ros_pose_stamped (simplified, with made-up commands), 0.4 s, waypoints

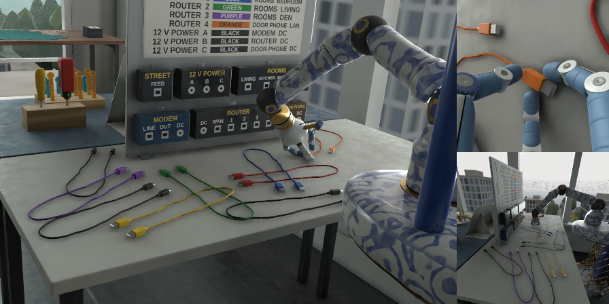R 623 -55 819, 15 -69 -71, -17 69 -71, 27, tips 0 -21 146, 19 10 146, -20 9 145. Base. Camera -645 831 1315, 85 -41 -32, -41 -91 7
pose: {position: {x: 0.6227, y: -0.0546, z: 0.8188}, orientation: {x: -0.109, y: 0.918, z: -0.381, w: 0.037}}
gripper: {position: 0.0269}
thumb: {thumb_x: 0.0000, thumb_y: -0.0208, thumb_z: 0.1460}
index: {index_x: 0.0194, index_y: 0.0095, index_z: 0.1460}
middle: {middle_x: -0.0199, middle_y: 0.0094, middle_z: 0.1455}
base: {forward: 0.0000, left: 0.0000, turn_left: 0.000}

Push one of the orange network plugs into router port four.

pose: {position: {x: 0.6228, y: -0.0546, z: 0.8208}, orientation: {x: -0.109, y: 0.918, z: -0.380, w: 0.036}}
gripper: {position: 0.0347}
thumb: {thumb_x: 0.0000, thumb_y: -0.0226, thumb_z: 0.1465}
index: {index_x: 0.0213, index_y: 0.0130, index_z: 0.1470}
middle: {middle_x: -0.0234, middle_y: 0.0150, middle_z: 0.1473}
